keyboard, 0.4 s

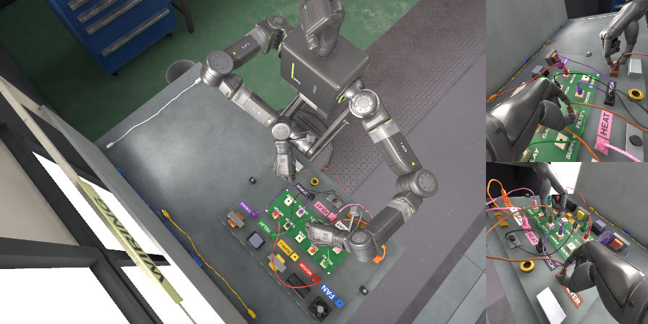R 186 1101 332, 35 93 -10, -24 -1 -97, 9, tips 16 30 124, 16 64 125, 6 44 66, -10 41 59, -22 41 54. L 255 1091 143, 3 93 36, 100 -1 -6, 10, tips 15 -29 124, 16 -65 125, 6 -43 73, -10 -41 66, -22 -39 59. Base. Camera 1169, -1 94 33, 100 1 0

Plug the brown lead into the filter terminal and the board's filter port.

R> d1 r6 i3 j9 thumb -1 -1 0 ring 0 1 4 little 0 0 2 L> d1 r5 w3 k9 x1
